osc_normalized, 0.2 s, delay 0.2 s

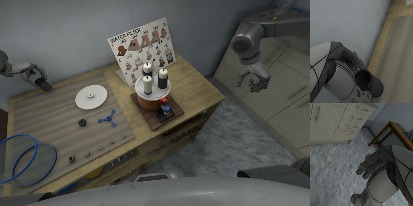R 490 -464 206, 0 0 -100, -51 -86 0, 42, tips 14 22 134, 26 79 135, 7 80 135, -11 44 71. L 714 587 114, 0 0 -100, -94 35 0, 42, tips 14 -21 134, 26 -79 135, 6 -79 135, -11 -44 64. Base. Head -6 56. Camera 127 -7 665, 56 -6 -83, -10 -100 0

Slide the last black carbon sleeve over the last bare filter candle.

[0.000, 0.000, 0.000, 0.000, 0.000, 0.000, 0.19, 0.000, 0.000, 0.000, 0.000, 0.000, 0.000, 0.000, 0.000, 0.000, 0.000, 0.000, 0.000, 0.000, 0.000, 0.000, 0.000, 0.000, 0.000, 0.48, 0.000, 0.006, 0.006, 0.000, 0.000, 0.000, 0.000, 0.000, 0.000, 0.000, -0.005, -0.012, 0.000, 0.000, 0.000, 0.000, 0.000]
